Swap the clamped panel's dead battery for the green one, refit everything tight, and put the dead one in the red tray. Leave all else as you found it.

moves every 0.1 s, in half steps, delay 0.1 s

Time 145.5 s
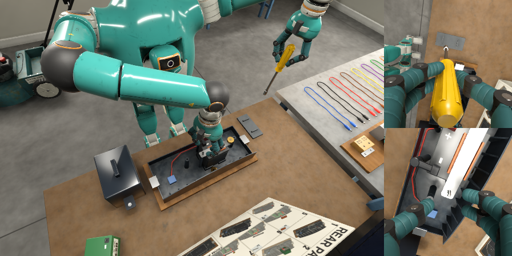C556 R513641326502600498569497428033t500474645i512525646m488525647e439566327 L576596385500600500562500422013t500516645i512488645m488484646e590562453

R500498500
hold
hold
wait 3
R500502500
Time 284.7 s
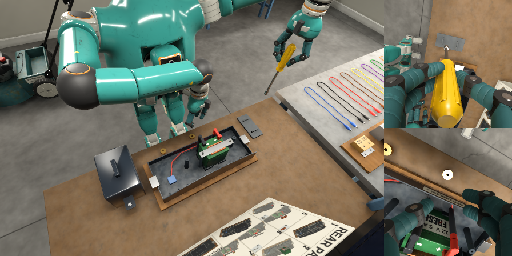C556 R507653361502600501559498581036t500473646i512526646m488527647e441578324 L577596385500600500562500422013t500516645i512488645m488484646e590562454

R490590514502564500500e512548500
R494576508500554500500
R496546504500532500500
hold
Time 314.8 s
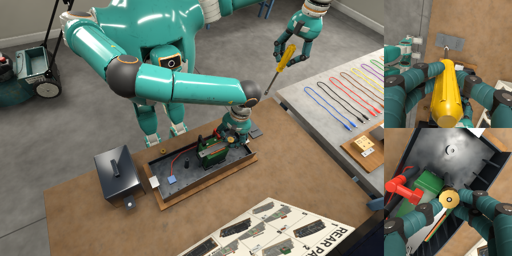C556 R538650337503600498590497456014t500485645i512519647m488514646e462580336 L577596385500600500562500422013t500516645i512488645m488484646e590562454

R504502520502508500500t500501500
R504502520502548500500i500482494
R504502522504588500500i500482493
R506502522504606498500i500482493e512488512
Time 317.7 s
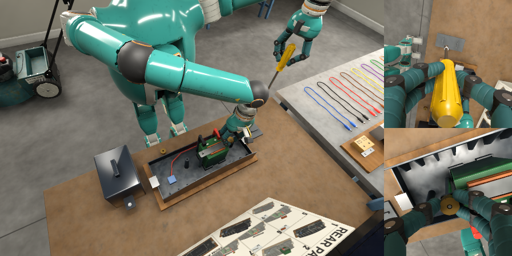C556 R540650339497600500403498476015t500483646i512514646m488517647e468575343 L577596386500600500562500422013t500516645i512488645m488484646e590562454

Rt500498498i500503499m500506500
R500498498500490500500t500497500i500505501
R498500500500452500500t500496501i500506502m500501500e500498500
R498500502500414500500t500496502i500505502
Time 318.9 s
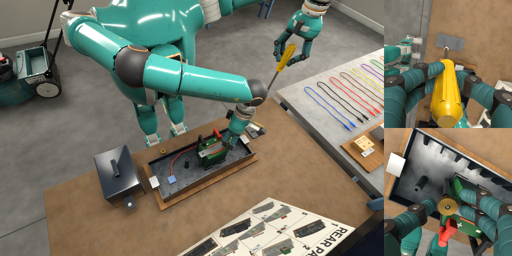C556 R540649339499600498448498414029t500476645i512523647m488522646e467577341 L577596385500600500562500422013t500516645i512488645m488484646e590562454

R500500506
R500500506t500503500i500496500m500496500
Rt500504500i500495500
Ri500495500m500496500
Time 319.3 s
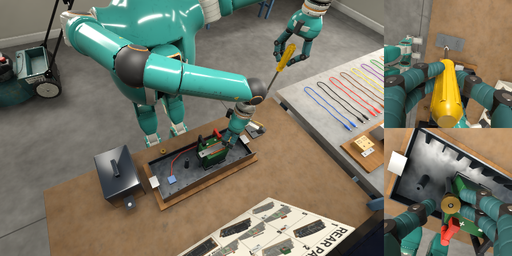C556 R540649340499600498448498414028t500477645i512522647m488522646e467576341 L577596385500600500562500422013t500516645i512488645m488484646e590562454

Rt500504500i500498500m500495500
Rt500504501i500501500
Rt500503499i500496499m500497499
Rt500514494i500487495m500489495
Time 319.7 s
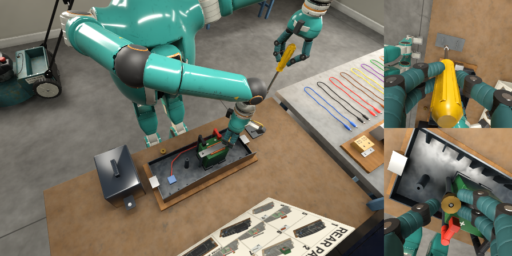C556 R540649340499600498448498414019t500482645i512520647m488518647e467576341 L577596385500600500562500422013t500516645i512488645m488484646e590562454

Rt500523487i500478491m500480491
R500500502t500517492i500483494m500485494
Rt500520490i500482493m500482493
Rt500522488i500479491m500480491
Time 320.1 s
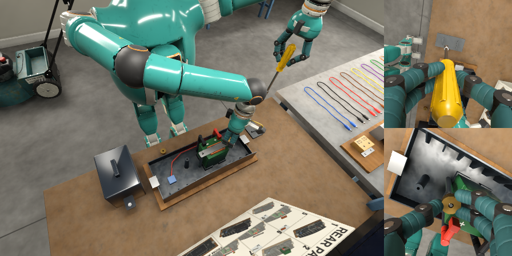C556 R539650340499600498448498414012t500486643i512516646m488516645e467576341 L577596385500600500562500422013t500516645i512488645m488484646e590562454

hold
hold
R500498500500542500500i500480491m500481492e506490510
R502498500500578500500
R502498500500558500500
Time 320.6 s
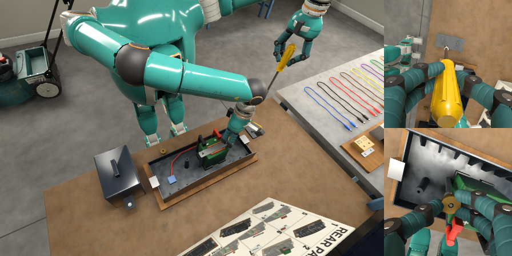C556 R540650340498600498426497433012t500486643i512516646m488515645e467575342 L577596385500600500562500422013t500516645i512488645m488484646e590561455

R500500502500522500500
hold
R500498502
R500498502500506500500
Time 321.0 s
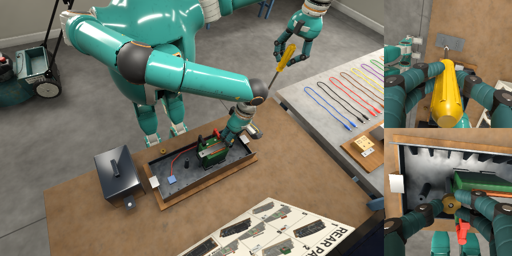C556 R540650339498600498420497440012t500486643i512516646m488515645e468575343 L577596385500600500562500422013t500516645i512488645m488484646e590561455

R500498500500538500500
R500498500500566500500
R500498500500550500500
hold
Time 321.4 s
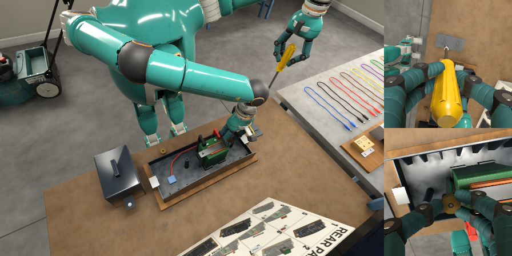C556 R540650339497600499405497470012t500486643i512516646m488515645e468575343 L577596385500600500562500422013t500516645i512488645m488484646e590561454

R498498502500504500500
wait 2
Rt500516492i500485494m500486494
Rt500506497i500495498m500495498
Rt500499500i500501500m500501500
Rt500498500i500502500m500502500
Rt500497500i500503500m500503500
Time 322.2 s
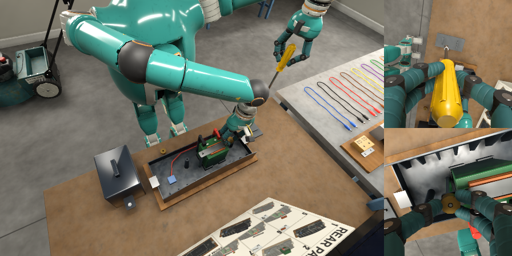C556 R540650339497600499404497472015t500484644i512517646m488516646e468575343 L577596385500600500562500422013t500516645i512488645m488484646e590561455

Ri500503500m500503500
R500500500
hold
R500500500500492500500
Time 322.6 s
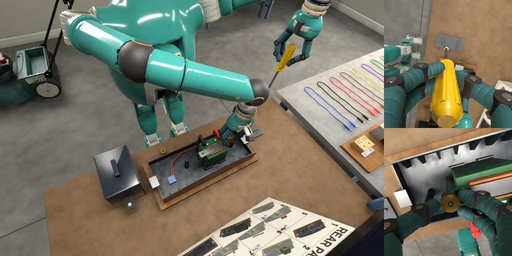C556 R540649339497600499404497472021t500482644i512521646m488520646e468575343 L577596385500600500562500422013t500516645i512488645m488484646e590561455

R500500500500456500500e498496496
R498500502500418500500
R498500502500400500500t500499500
R498498502500396500500t500497501i500501500m500502500e492504492
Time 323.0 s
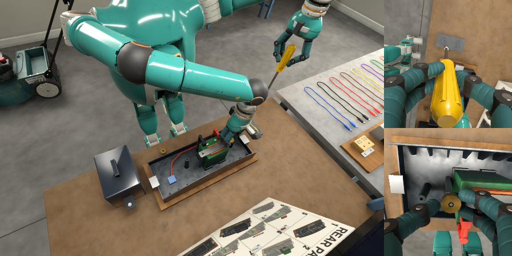C556 R540649340498600498431497428022t500481644i512521646m488520646e467576341 L577596385500600500562500422013t500516645i512488645m488484646e590562454

R498500502500396500500
R498500502500396500500
R496502500500396502500e492508490
R498500500500402502500t500502501i500497500m500497501
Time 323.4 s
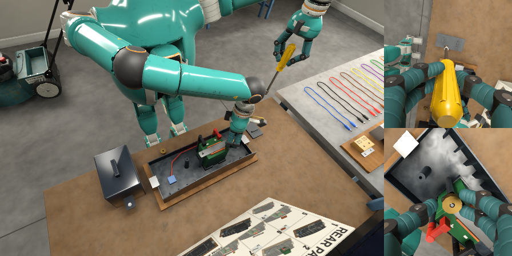C556 R539650340500600497502497400025t500479644i512522646m488522646e466577339 L577596385500600500562500422013t500516645i512488645m488484646e590562454

R500498500500440500500i500496500
Rt500503501m500496501
R500500500500496500500t500504500i500496500m500501500
Rt500503499i500498500m500496499
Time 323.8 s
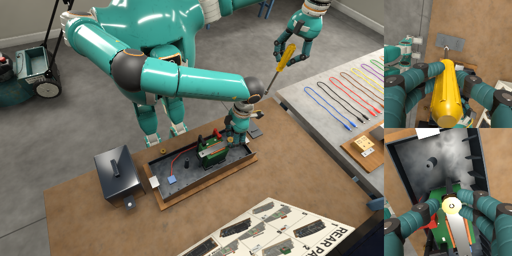C556 R539649340501600497529497404020t500482645i512518646m488520647e465578339 L577596385500600500562500422013t500516645i512488645m488484646e590562454

Rt500513494i500490496m500488495
Rt500523488i500482492m500479492
Rt500524487i500480491m500478491
R500498502500508500500t500521489i500482493
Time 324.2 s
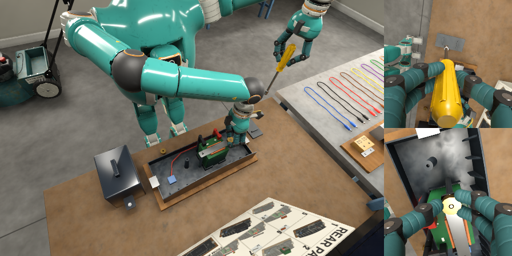C556 R539650340501600497529497404012t500487643i512515645m488517646e465578339 L577596385500600500562500422013t500516645i512488645m488484646e590562454

R500498502500540500500t500516492i500486495m500483494
R502498500500566500500i500487495e506490508
R500498500500550500500t500519491i500484494m500481493
R500498502t500518491i500485494m500482493
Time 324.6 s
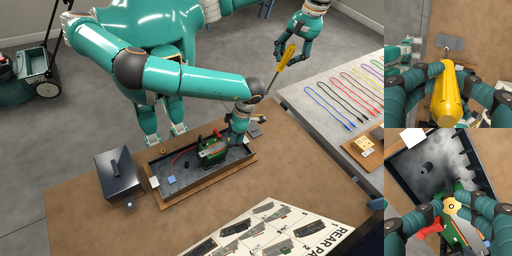C556 R539650340500600497496497400012t500487643i512515645m488517646e466577340 L577596385500600500562500422013t500516645i512488645m488484646e590562454

Rt500517492m500483493
Rt500519491i500484494m500481493
R498500502500508500500t500522488i500482492m500478491
R500500500500544498500m500479491
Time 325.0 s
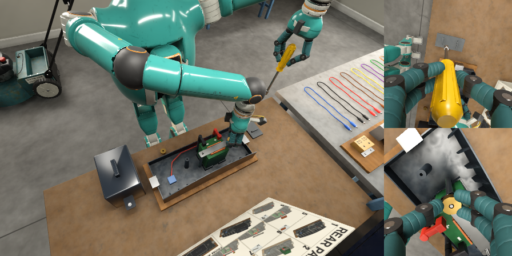C556 R539650340500600497493497400012t500487643i512515645m488517646e466577340 L577596385500600500562500422013t500516645i512488645m488484646e590562454

R500498500500574498500t500521489i500482493
R500498500502556500500i500483493
hold
R498498502500504500500t500520490i500484493m500480492
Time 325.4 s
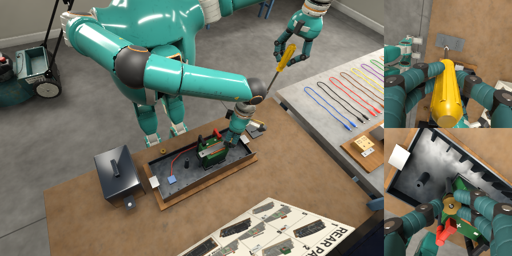C556 R540650340499600498458498409012t500487643i512515645m488517646e467577340 L577596385500600500562500422013t500516645i512488645m488484646e590562454

hold
hold
R498500502500542500500e504492510
R500500500500578500500
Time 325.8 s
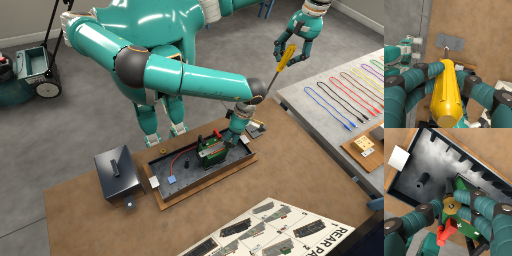C556 R540650340499600497447497415012t500487643i512515645m488517646e467576341 L577596385500600500562500422013t500516645i512488645m488484646e590562454

R500498500500558500500t500519491i500485494m500481493
R498500502500522500500
Rm500481492
Rt500519491
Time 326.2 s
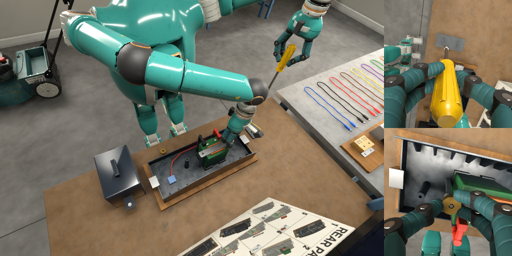C556 R540650339498600498427497432012t500486644i512515645m488517646e468576342 L577596385500600500562500422013t500516645i512488645m488484646e590561454

Rt500514494i500489496m500486495
R498498502502496500500t500505498i500496499m500495499
R498496504502490500500t500499500i500501500m500501500
R498488504t500498500i500502500m500502500
R498476504t500497500i500503500m500503500
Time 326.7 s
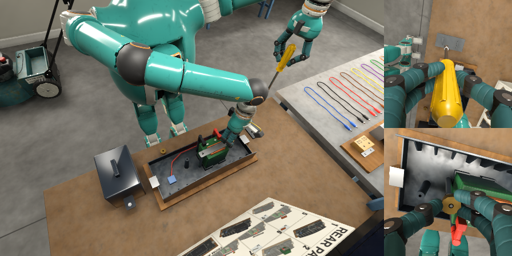C556 R540649339498600498430498429016t500485644i512516646m488519647e467575342 L577596385500600500562500422013t500516645i512488645m488484646e590561454

R498466502t500496500i500503500m500504500
R494466500500494500500t500495500i500504500
R470458501500462500500t500492501i500507500m500505500e468462483
R440448503500428500500t500493501
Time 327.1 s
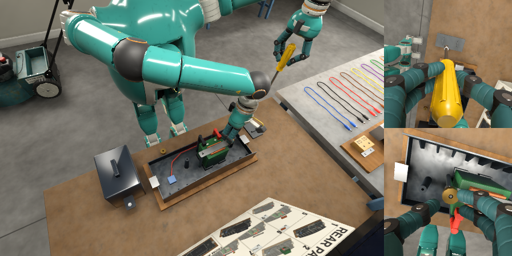C556 R538642340499600498434498425024t500480644i512520646m488522647e464570340 L577596386500600500562500422013t500516645i512488645m488484646e590561455

R416456506500410500500m500503500
R402476508500406502500t500497501
R396494508500404502500e403484452
R394504506502404502500t500499500e403494458
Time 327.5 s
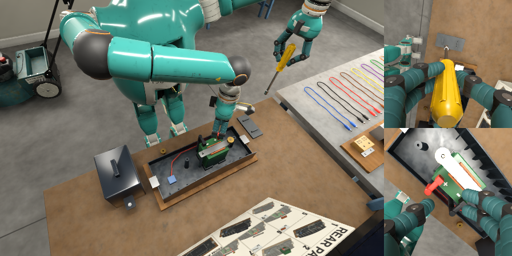C556 R520634341500600497496497400034t500474645i512525646m488526647e444563330 L577596385500600500562500422013t500516645i512488645m488484646e590561454

R396516508502406502500e405506462
R398524506500406502500e407514468
R400538506500404502500e411526472
R406546506502404502500e418530478
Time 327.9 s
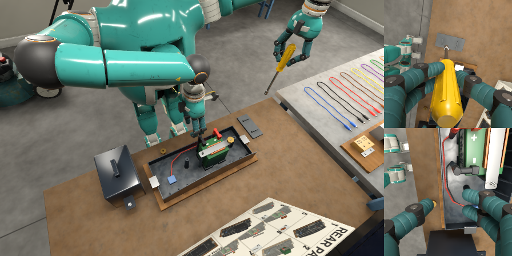C556 R497639343502600497563496422035t500473645i512525646m488526647e423566322 L577596385500600500562500422013t500516645i512488645m488484646e590562454

R416560506502404502500e428536482
R426572506500404502500e440542485
R440582503500404500500e454548489
R454588503500406500500
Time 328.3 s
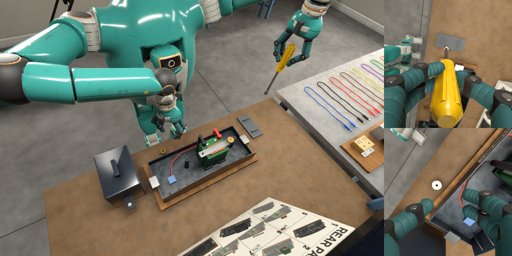C556 R479653344503600499599497484035t500473645i512525646m488526647e409575319 L577596385500600500562500422013t500516645i512488645m488484646e590562454

R468590503500410502500
R482584500500420502500
R492550500500452500500
R498516500
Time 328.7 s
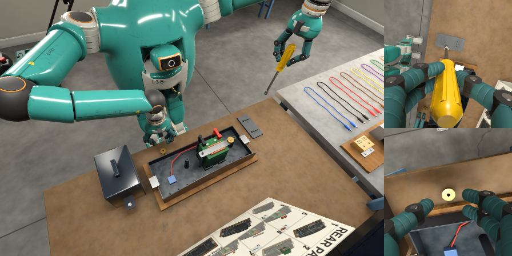C556 R473671344502600501590498545035t500473645i512525646m488526647e408585318 L577596385500600500562500422013t500516645i512488645m488484646e590562454

R500500500500498500500
hold
R500500500
R500506498m500499500
